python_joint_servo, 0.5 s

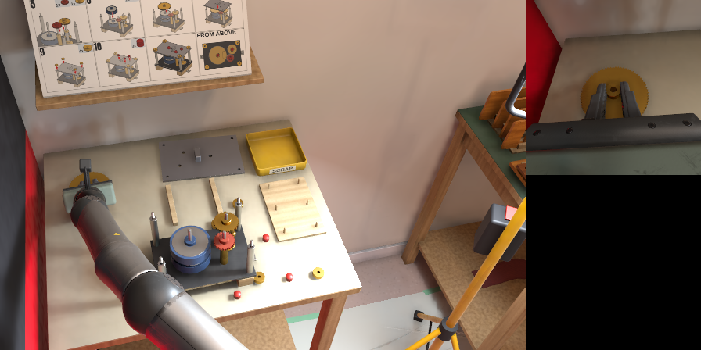R joints -21 76 -31 49 -30 11 70, 913 50 21, 81 -24 -53, -29 -96 0, 19. Torso joints 532. Base. Camera -40 268 1100, 52 -41 -74, -56 -82 6
arm.servo_j([-0.358, 1.328, -0.536, 0.853, -0.522, 0.186, 1.218])
arm.gripper.move(0.019)
torso.move(0.532)
base.move(0.000, 0.000, 0.000)

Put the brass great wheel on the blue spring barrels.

arm.servo_j([-0.489, 1.305, -0.680, 1.002, -0.519, 0.225, 1.421])
arm.gripper.move(0.000)
